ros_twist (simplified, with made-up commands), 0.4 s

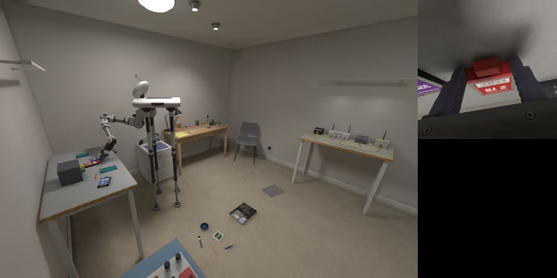R 575 366 20, 51 34 -79, -56 83 0, 55. Base. Camera -227 1995 784, -18 -92 -33, -98 19 2

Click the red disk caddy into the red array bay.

twist: {linear: {x: 0.001, y: -0.001, z: -0.003}, angular: {x: 0.00, y: 0.00, z: 0.00}}
gripper: {position: 0.015}
cmd_vel: {linear: {x: 0.000, y: 0.000}, angular: {z: 0.000}}
